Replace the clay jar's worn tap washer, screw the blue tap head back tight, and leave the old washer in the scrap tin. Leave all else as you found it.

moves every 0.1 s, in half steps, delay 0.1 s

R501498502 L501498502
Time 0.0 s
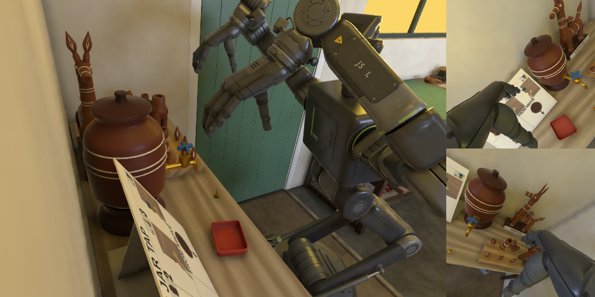C532 R505567471500600500402500481096t515488623i521606624m504606625r487607622l472604602e540547549 L517565373500600500598500519096t515512623i521394624m504394625r487393622l472396602e591558334

Lm500502500
Li498500500m500519499r500511501l500502501
Li496500500m500544485r500542494l502524507
Li495500500m501556462r502564467l506554496
Lm502543456r503553448l507562468
Li498500500m502519467r502525453l504539454
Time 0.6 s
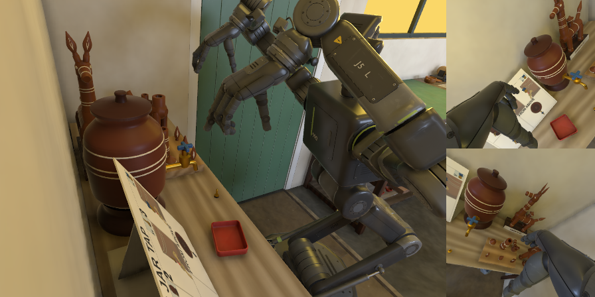C532 R505567471500600500402500481096t515488623i521606624m504606625r487607622l472604602e540547549 L517565373500600500598500519074t515512623i516395624m505452592r489456593l477448599e590558334

Lm501504486r501504475l502513464
Lm501501494
Li500501500m500500496r500500497l501500494
L497502511500504500500t500494501i499506501
L488512526500508500500t500489501i499511501m500500498
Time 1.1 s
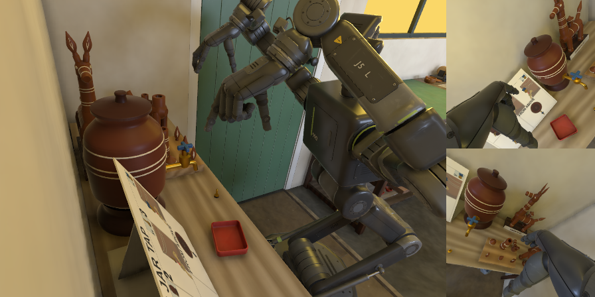C532 R505567471500600500402500481096t515488623i521606624m504606625r487607622l472604602e540547549 L516565374500600500598500518070t515511623i515397624m506456575r490460567l479461561e590558334

L474522546500514500500t500488501i500514501
L464532564500518500500t500487500i500514500
L455538576500522500500t500487500i500513500
L448546585500524500500t500487500i500512500e448504526
R504498502 L444548589501526502500t500486500i500507500e446504530
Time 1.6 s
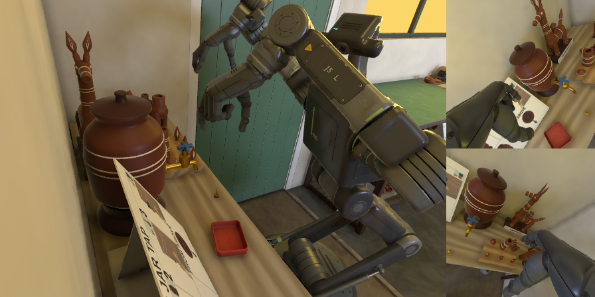C532 R505567471500600500402500481096t515488623i521606624m504606625r487607622l472604602e540547549 L507573388501600500600499503039t515491624i515418625m506456574r490460566l479461560e581559338

L445548591499528503500t500495500i500505500
L447548590499528503500t500497500i500504500
L447548590500528500500t500498500
L449546582500524500500
L455542573501522502500t500497500i500504500l500500499
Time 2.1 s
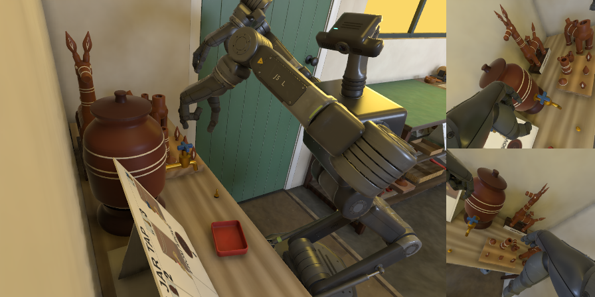C532 R505567471500600500402500481096t515488623i521606624m504606625r487607622l472604602e540546549 L493585410501600499598499480028t515483624i515425625m506456574r490460566l479461560e565562348

L468540556501518502500t501486498i502515498m500500497r500499498l500500498e465512530
L478542541501512502500t500496500i500504500m500500499r500499500l500500499
L488538523501506502500t500501500i500496500m500500501
L494534510m500500502r500500501l500500501
L499522503i499495500
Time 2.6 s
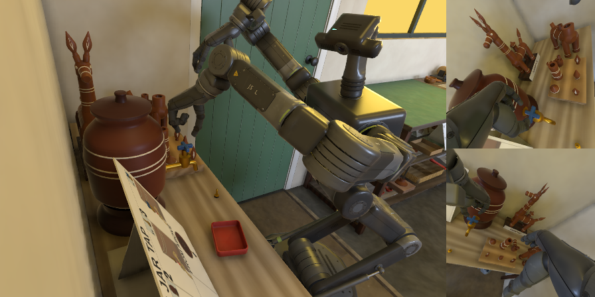C532 R505567471500600500402500481096t515488623i521606624m504606625r487607622l472604602e540547549 L487595419500600500596500471023t515479624i516427625m506456574r490459566l478461559e559565352

hold
hold
hold
L502498499500502500500
hold
L502502499t500497500i500502500
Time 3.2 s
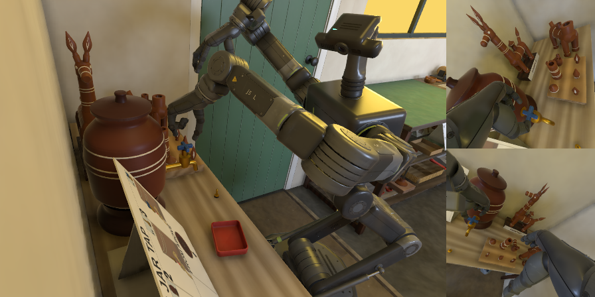C532 R505567471500600500402500481096t515488623i521606624m504606625r487607622l472604602e540547549 L487597419500600500596500470025t515481624i515425625m506456574r490460566l478461560e559566352

L504512500t500495500i500504500
L504524500
L504530500t500496500i500504500
L503530501t500497500i500504500
L503524501t500497500i500504500
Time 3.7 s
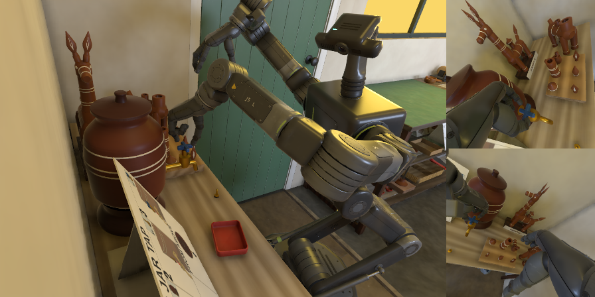C532 R505567471500600500402500481096t515488623i521606624m504606625r487607622l472604602e540547549 L487602419500600500596500470017t515475624i515430625m506456574r490460566l478461560e559569351

L502518499t500497500i500504500
L502508499500494500500t500496500i500504500
L502502499500486500500i500504500
L503498501500478500500t499496500i500504500
L503498501500470500500t499496500i500504500
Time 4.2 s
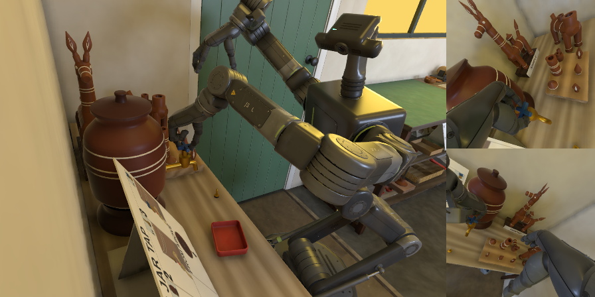C532 R505567471500600500402500481096t515488623i521606624m504606625r487607622l472604602e540547549 L487605419500600500598500478010t515471624i515435625m506456574r490460566l478461560e559569351

L503498501500454500500t500499500i500501500e491474524
L503498501498438501500t502485495i502515495m500500498r500500498l501500498
L502498499498430501500t506472489i505528488m500500497r500500497
L502498499500428500500t508462482i507537481l501499497
L502496496500428500500t510465484m500500497r500500497e477470556
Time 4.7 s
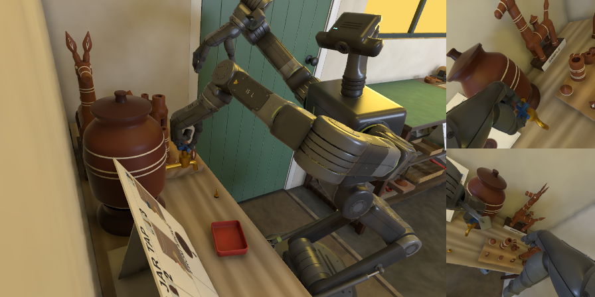C532 R505567471500600500402500481096t515488623i521606624m504606625r487607622l472604602e540546549 L487605419500600500597500526004t510467623i516439624m507456572r490460564l479461558e555563359

L503496498500434500500i507532483m500500497r500500497l501500497
L505496497498456501500t509466484m500500497l500500498
Lm500500497r500500497l500500498
L503496498m500500497l500500498
hold
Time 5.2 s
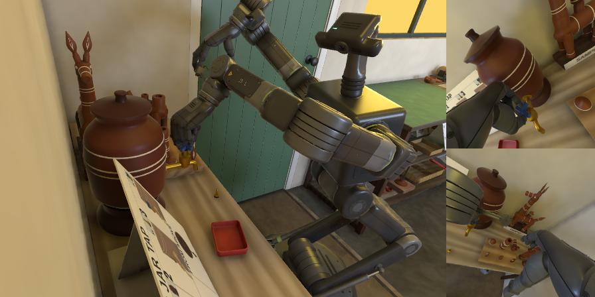C532 R505567471500600500402500481096t515488623i521606624m504606625r487607622l472604602e540546549 L487605419500600500584501554004t512467623i516440624m507456568r490460560l479460554e553560366

Lt506468485i506531484m500500498r500500498l500500498
Lt503484494i503516494m500500499r500500499l500500499
Lt500501500i499500500m500500501r500500501l500500501
Li499499500
Lt499501500i499499500
Lt500501500i500499500
Lt500503500i500498500
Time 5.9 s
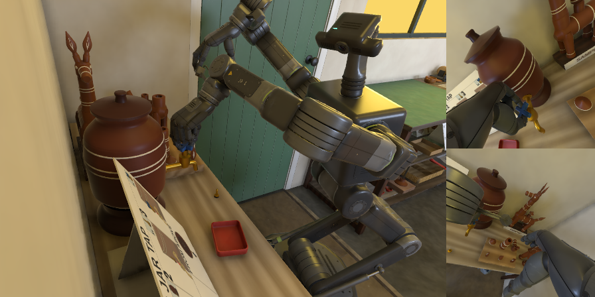C532 R505567471500600500402500481096t515488623i521606624m504606625r487607622l472604602e540546549 L487605419500600499584501554008t512469623i515437625m507456567r490460560l478460554e553560366

Lt501511500i500490500m500500502r500500502l500500502
Lt503516500i500483499r500499503l501501502
Lt503511501i500484500r500500504l501501503
Li500494500m499500505r500499503
Lt501500501i500502501r500500502l500500502
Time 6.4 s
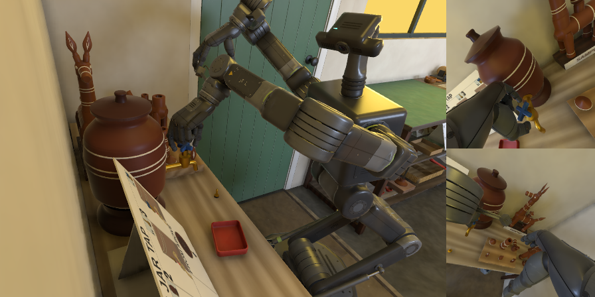C532 R505567471500600500402500481096t515488623i521606624m504606625r487607622l472604602e540546549 L487605419500600500584500554031t515484624i516420625m507456570r490460564l479461557e553560366

Lt500499500r500500502
L505498501500510500500m500500502l500500501
L509500504500524500500l500500501
L521500492500536500500l500500501
L534500475500540500500
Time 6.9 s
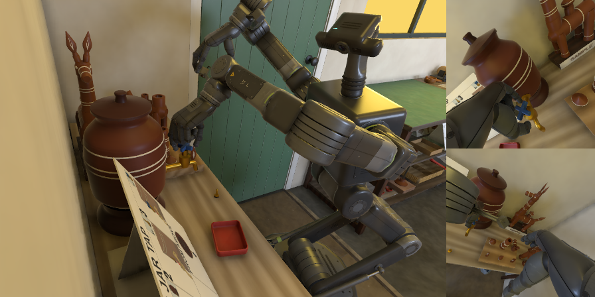C532 R505567471500600500402500481096t515488623i521606624m504606625r487607622l472604602e540546549 L489605419500600499591500542027t515483624i516424626m506456574r490460566l479461559e554561362

L545498471502542499500
L553496483502542499500
L550496503500542500500i499501499e533508457
L538496521500540500500i499503499e519504477
L519498535500536500500e502502496
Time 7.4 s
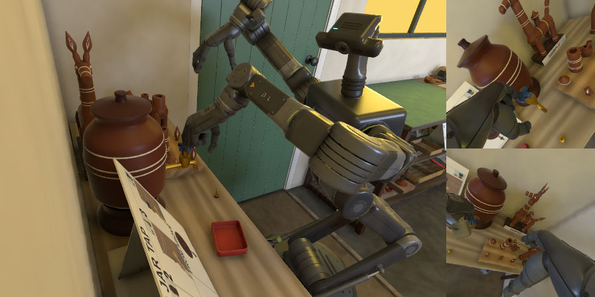C532 R505567471500600500402500481096t515488623i521606624m504606625r487607622l472604602e540547549 L499605417500600499600500509029t515483624i514421625m506456574r490460566l479461559e562564350

L498498543502526499500i500504500
L477498539500516500500i501504500
L460500526
L454498504500502500500i501499500
L455498483
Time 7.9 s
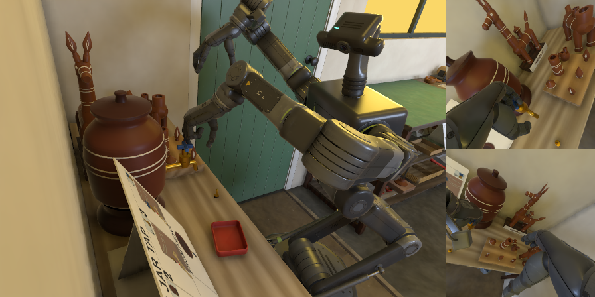C532 R505567471500600500402500481096t515488623i521606624m504606625r487607622l472604602e540546549 L493605424500600499600500496025t515483624i515428625m506457574r490460566l479461559e558565354

L470496465i500496501
L488498453i500496501
L511496452i499496501
L531496458i499497500
L544496476
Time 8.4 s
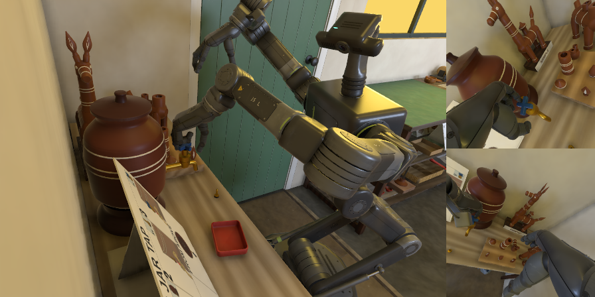C532 R505567471500600500402500481096t515488623i521606624m504606625r487607622l472604602e540546549 L491605415500600500600500496029t515483624i515421626m506456574r490460566l479461559e562567349

L549498496e522492482
L545498517i500503500
L533498536i500505500
L514496547i500506500
L494498552
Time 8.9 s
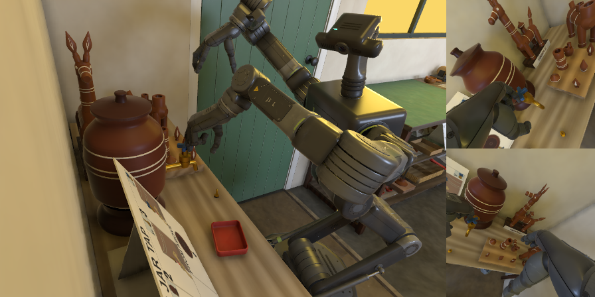C532 R505567471500600500402500481096t515488623i521606624m504606625r487607622l472604602e540547549 L500605418500600500600500496028t515483624i514423626m506456574r490460566l479461559e563565348

L473498541i501504499
L457500526i501501500
L453498503i501499500
L458498481i501497500
L475496462i500496500e507504489
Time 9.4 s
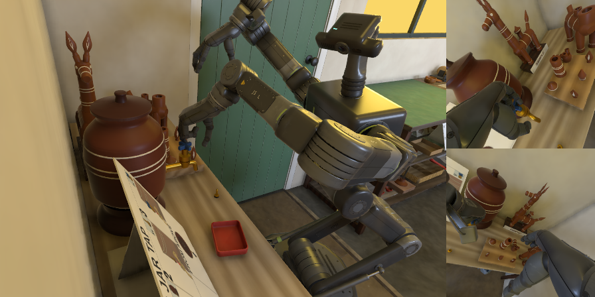C532 R505567471500600500402500481096t515488623i521606624m504606625r487607622l472604602e540547549 L491605423500600500600500496025t515483624i516428625m506456574r490460566l479461559e558566355

L492498451i500496500e520504474
L515496451i499495501
L533498462
L544496481
L549498501
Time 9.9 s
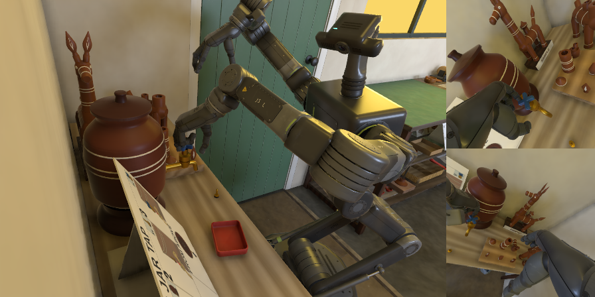C532 R505567471500600500402500481096t515488623i521606624m504606625r487607622l472604602e540546549 L494604414500600500600500496029t515483624i515420626m506456574r490460566l479461559e564567347

L543498521i499503499
L531498540i500505499
L510496548500504500500i500506499
L489496548500510500500i501505500
L468498533499520498500
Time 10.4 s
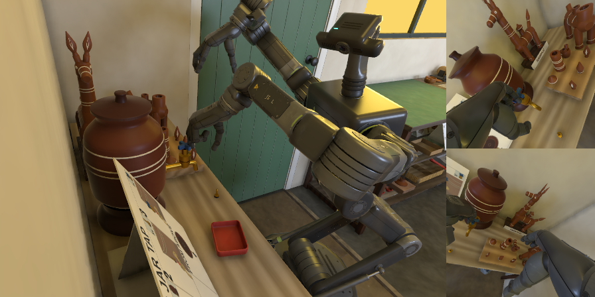C532 R505567471500600500402500481096t515488623i521606624m504606625r487607622l472604602e540546549 L499604421499600500600501494027t515483624i514426625m506457574r490460566l479461559e562565350

L456500512499532498500i501500501e484512512
L452500487502540499500i501498501
L458498465503542501500i500497501
L470498462501540502500i500496500
L485496474499540503500
